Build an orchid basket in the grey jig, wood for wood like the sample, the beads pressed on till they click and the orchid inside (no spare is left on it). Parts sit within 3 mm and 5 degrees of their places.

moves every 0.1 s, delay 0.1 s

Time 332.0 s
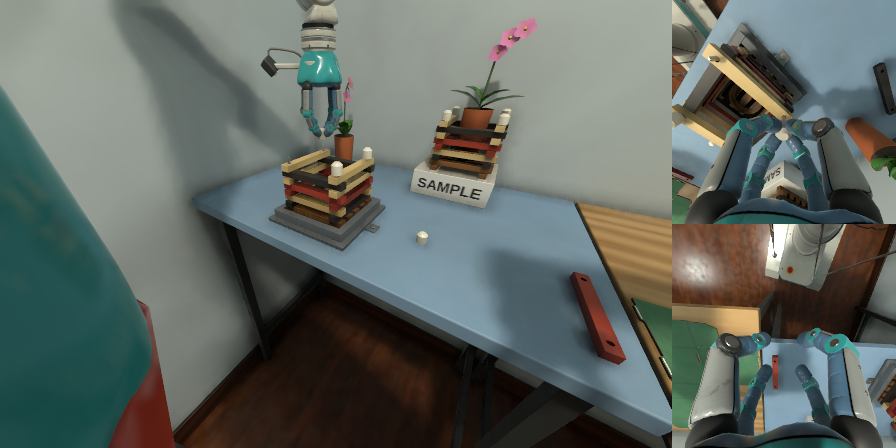C534 R553519257500600500472500596043t500472623i528500623m500529623r472500623e606436218 L493521372500600500416500554011t500512622i512500622m500488623r488500622e432439342 E545533

L499503500
L499503499
L500503499
L500503499
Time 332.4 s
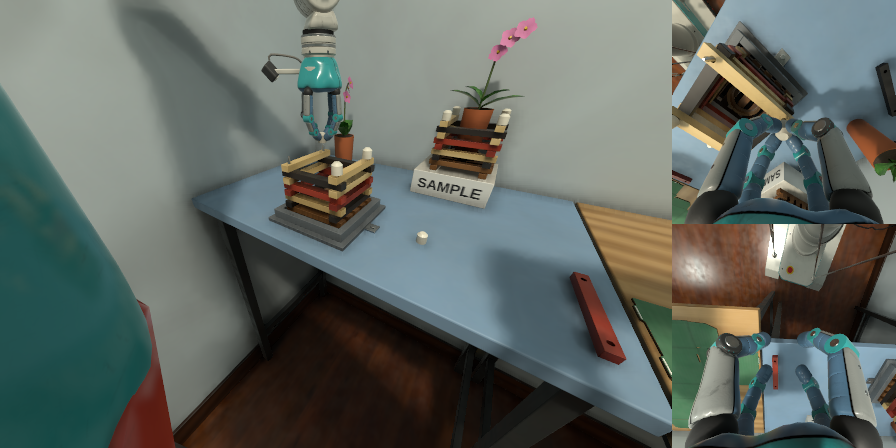C534 R553519257500600500472500596043t500472623i528500623m500529623r472500623e606436218 L493523372500600500416500554011t500512622i512500622m500488623r488500622e433440342 E545533

L499503500
L499503500
hold
L499500499
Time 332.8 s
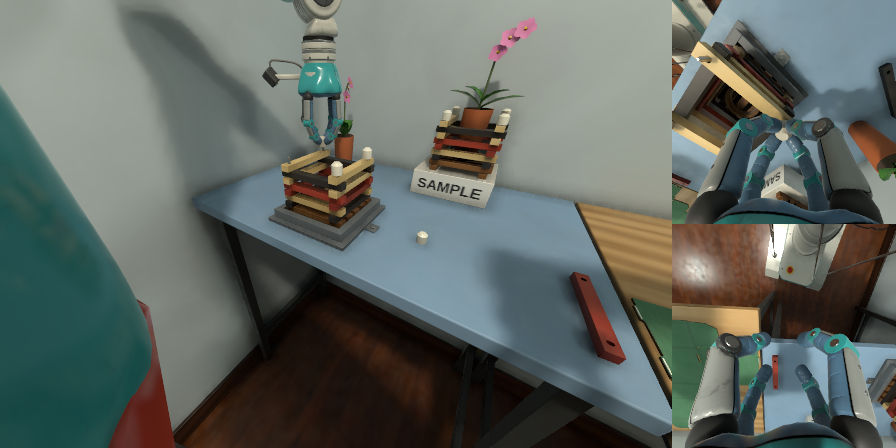C534 R553519257500600500472500596043t500472623i528500623m500529623r472500623e606436218 L493525372500600500416500554011t500512622i512500622m500488623r488500622e433441342 E545533

hold
hold
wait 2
L499502500
L500505500
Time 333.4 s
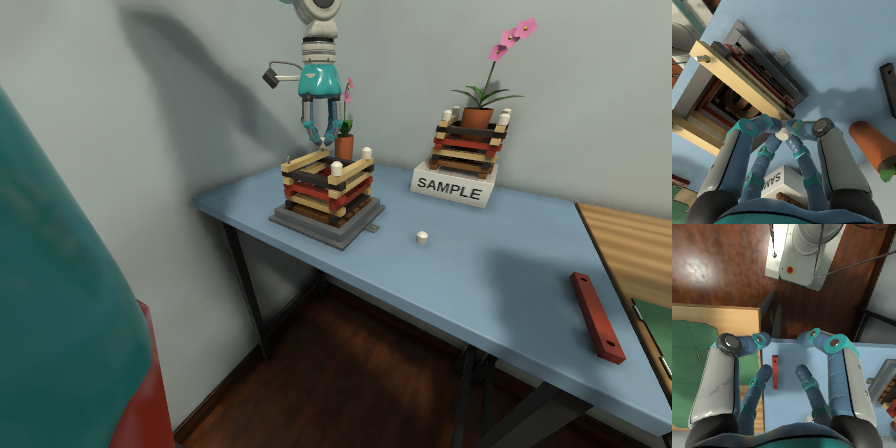C534 R553519257500600500472500596043t500472623i528500623m500529623r472500623e606436218 L493525372500600500416500554011t500512622i512500622m500488623r488500622e433441343 E545533

L500506500
L499506499
L499508499
L499510499i465500471
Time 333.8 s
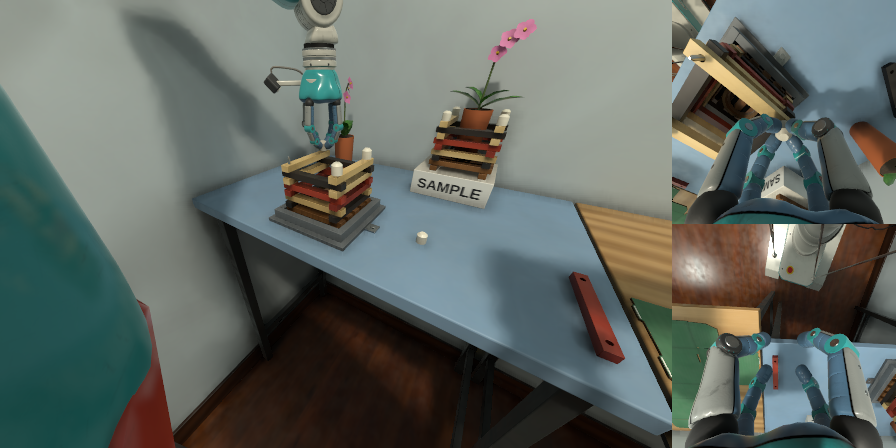C534 R553519257500600500472500596043t500472623i528500623m500529623r472500623e606436218 L493527372501600501416500554011t500512622i512500622m500488623r488500622e434442343 E545533

hold
Lt500474480i465500469m500537467r536500468
L499503500
L499499500
L499498499
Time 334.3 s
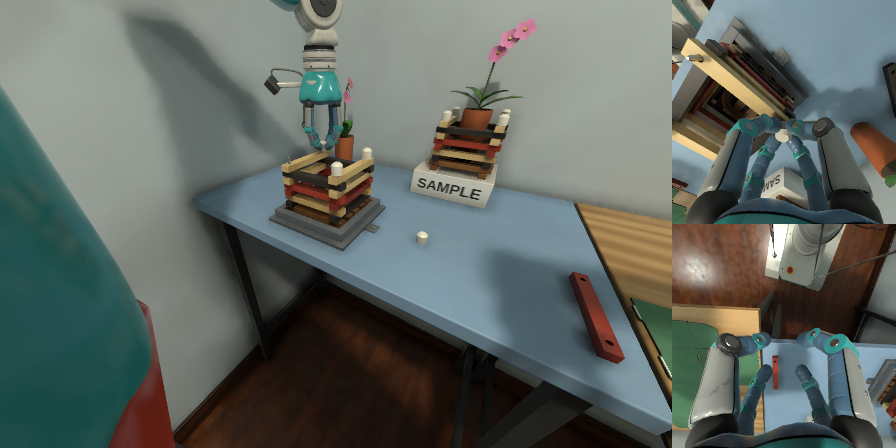C534 R553519257500600500472500596043t500472623i528500623m500529623r472500623e606436218 L493527372501600500416500554010t500512622i512500622m500488622r488500622e434442343 E545533

L499496499
hold
hold
Lt500479486i471500478m500531476r530500477
L500499500t500492496i489500494m500512494r512500494
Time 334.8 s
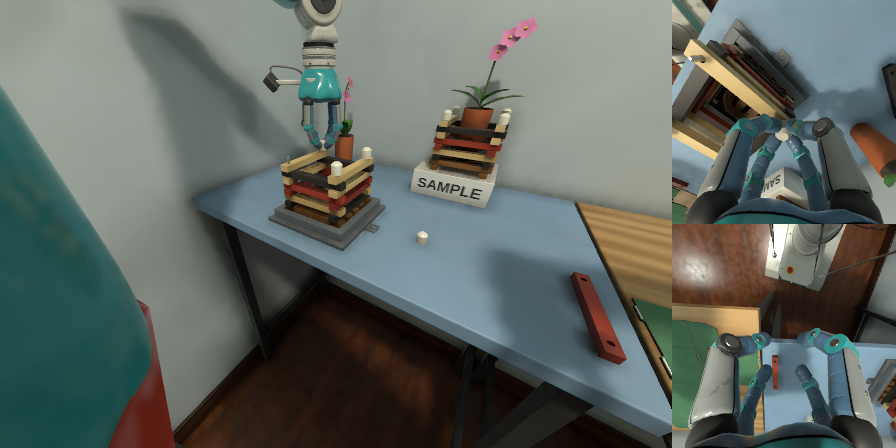C534 R553519257500600500472500596043t500472623i528500623m500529623r472500623e606436218 L493527372500600500416500554011t500512622i512500622m500488623r488500622e433442343 E545533

Lt500501500i501500500m500499500r499500500
Lt500502500i501500500m500498500r498500500
Lt500503500i502500500m500497500r497500500
Lt500503500i503500500m500497500r497500500
L499499499t500512500i513500500m500487500r487500500
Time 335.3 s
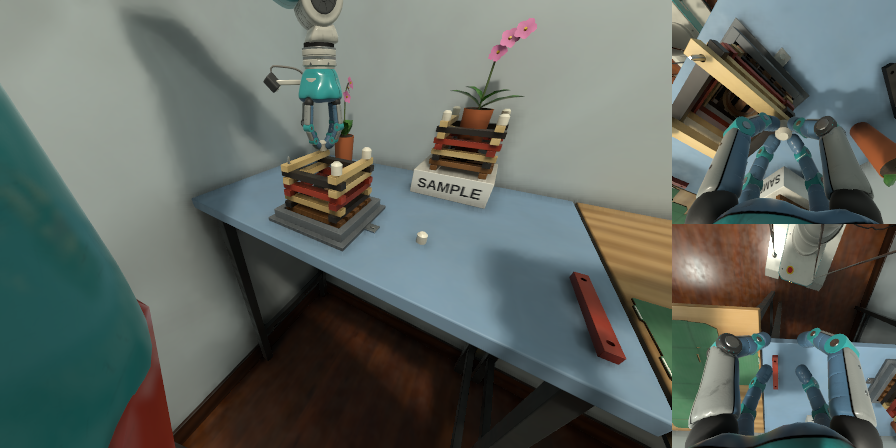C534 R553519257500600500472500596043t500472623i528500623m500529623r472500623e606436218 L493527372500600500416500554017t500515623i515500623m500485623r485500623e434442343 E545533

L499499499t500512500i514500500r487500500
Li510500500
R500497498500498500500 L499496499
R503493496500494500500 L499489499i501500501m500498500
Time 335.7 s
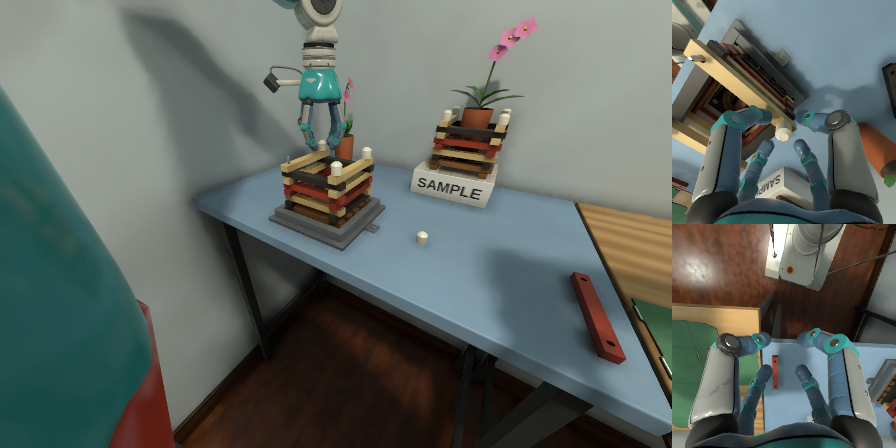C534 R553519257500600500472500596043t500472623i528500623m500529623r472500623e606436218 L493527372500600500416500554040t500527623i527500622m500474623r474500623e434442343 E545533

R507494492500488500500 L506481495
R512502487500481500500 L520478486t500501501
R516510484500475500500 L533479478
R517515482500471499500 L542484474e532489499
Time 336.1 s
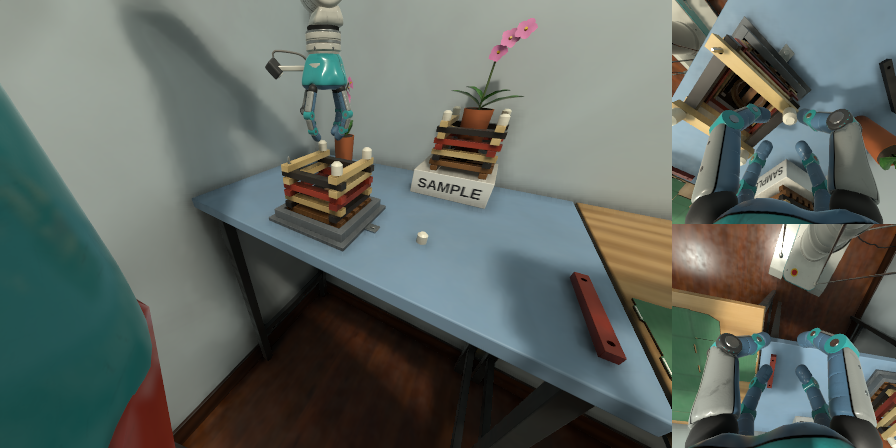C534 R556518254500600500456500590043t500472623i528500623m500529623r472500623e609437213 L497521369500600500416500554043t500528623i529500623m500472623r472500623e435439342 E545533

R516516482500470499500 L545488472e538489498
R515515484500473500500 L544490471
R514514486500478500500 L544491471
R511512488500484499500 L545492471
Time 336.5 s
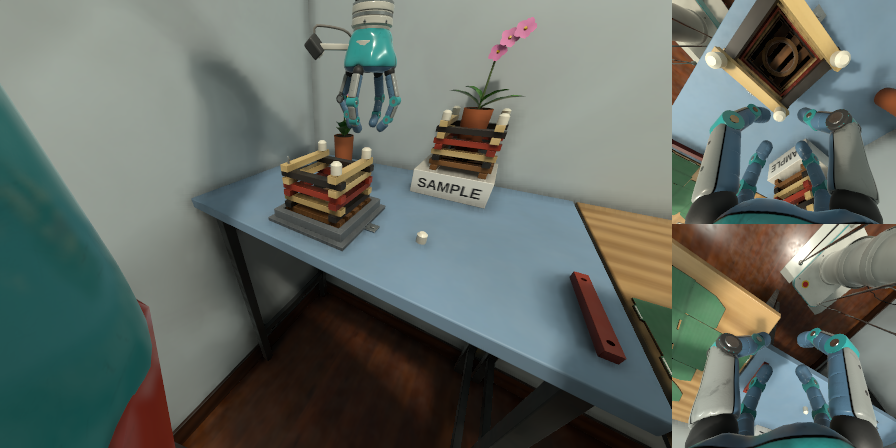C534 R563525247500600500422500563043t500472623i528500623m500529623r472500623e615442206 L516515358500600500416500554044t500529624i528500623m500472623r472500623e450435342 E545533

R507507492500490499500 L545492472
L545493471
R500500499500499500500 L545493471
R499499500 L545492471
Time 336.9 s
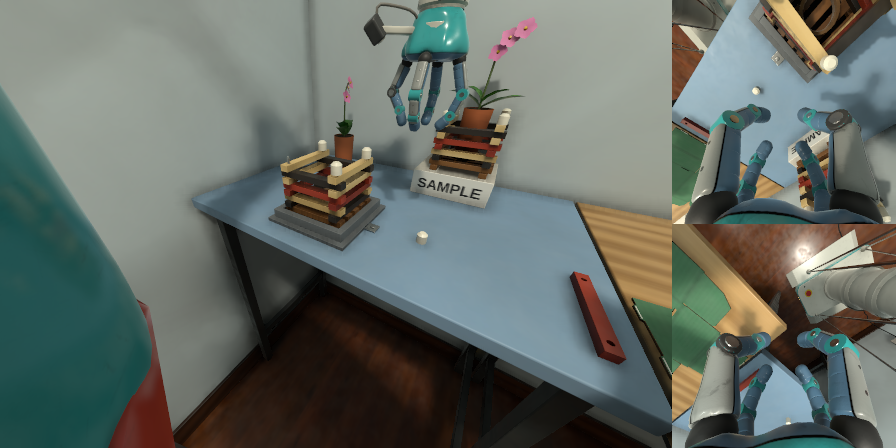C534 R567529243500600500412500548043t500472623i528500623m500529623r472500623e618445202 L537513345500600500416500554044t500529624i528500623m500472623r472500623e468434339 E545533

L543492472501500500500
L541493472
L536494476
L527496482
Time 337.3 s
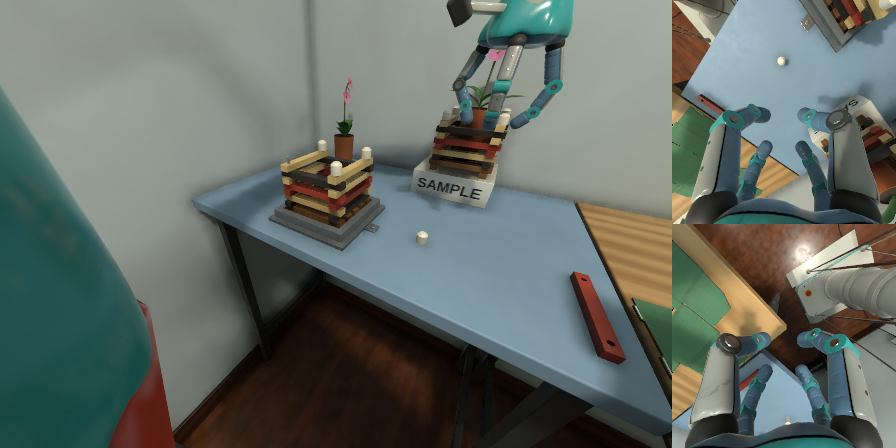C534 R567529243500600500412500548043t500472623i528500623m500529623r472500623e618445202 L557510333500600500416500554044t500529624i528500623m500472623r472500623e487436331 E545533

L517497489
L506498495
hold
hold
